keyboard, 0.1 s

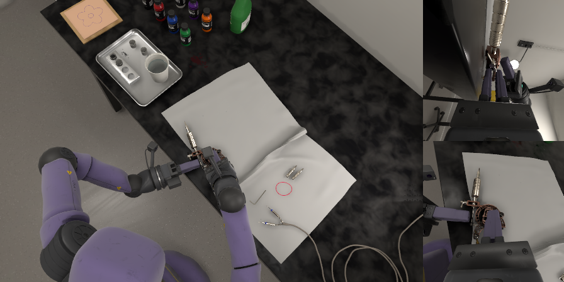R 13 985 307, -22 56 80, 84 -31 45, 0. L -40 1014 290, 94 2 35, 1 -100 3, 7. Camera 1034, 1 94 33, 100 -1 0

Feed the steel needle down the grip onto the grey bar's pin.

L> a2 s4 z2
